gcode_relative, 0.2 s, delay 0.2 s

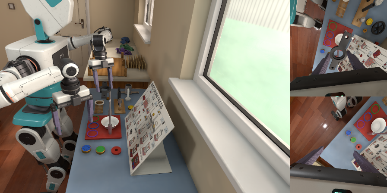R 340 -390 267, 0 0 -100, 73 69 0, 128. L 401 -75 290, 13 -17 -98, 77 64 -1, 71. Base. Camera 596 -1013 786, 4 87 -49, 100 1 9

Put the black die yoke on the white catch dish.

T2 G91 G1 X15.0 Y2.8 Z-4.0 A0.0 B0.0 C0.0 S61.3
